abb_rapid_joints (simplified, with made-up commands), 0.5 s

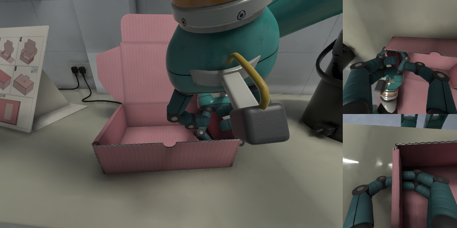R joints 93 30 -101 62 127 -94 -52, 410 -113 17, -59 -9 -80, -10 99 -3, 4, tips 0 -12 129, 12 10 127, -12 10 126. L joints 122 30 -106 123 63 -54 39, 373 -66 108, 44 -24 -86, 8 97 -23, 11, tips 0 15 130, 12 -12 131, -12 -13 130. Torso joints 488. Base. Head 0 27. Camera 199 0 214, 89 0 -46, 0 -100 0
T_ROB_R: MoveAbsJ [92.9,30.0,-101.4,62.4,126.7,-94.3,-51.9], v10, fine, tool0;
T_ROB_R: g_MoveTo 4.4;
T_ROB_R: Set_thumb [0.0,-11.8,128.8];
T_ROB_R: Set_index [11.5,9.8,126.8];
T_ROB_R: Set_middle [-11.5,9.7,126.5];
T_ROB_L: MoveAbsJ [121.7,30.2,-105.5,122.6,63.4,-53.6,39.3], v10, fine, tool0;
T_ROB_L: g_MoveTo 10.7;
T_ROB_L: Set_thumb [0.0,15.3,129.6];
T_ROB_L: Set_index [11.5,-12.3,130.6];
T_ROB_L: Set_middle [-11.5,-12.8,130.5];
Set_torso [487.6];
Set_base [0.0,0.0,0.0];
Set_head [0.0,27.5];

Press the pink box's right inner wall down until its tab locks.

T_ROB_R: MoveAbsJ [92.5,30.3,-101.5,62.8,126.6,-94.0,-52.1], v10, fine, tool0;
T_ROB_R: g_MoveTo 0.0;
T_ROB_R: Set_thumb [0.0,-2.8,126.8];
T_ROB_R: Set_index [11.5,-4.2,114.8];
T_ROB_R: Set_middle [-11.5,-2.2,117.7];
T_ROB_L: MoveAbsJ [117.7,22.0,-108.5,114.0,46.3,-56.6,47.2], v150, fine, tool0;
T_ROB_L: g_MoveTo 0.3;
T_ROB_L: Set_thumb [0.0,7.8,129.8];
T_ROB_L: Set_index [11.5,-4.5,130.8];
T_ROB_L: Set_middle [-11.5,-3.7,130.6];
Set_base [0.1,0.0,0.0];
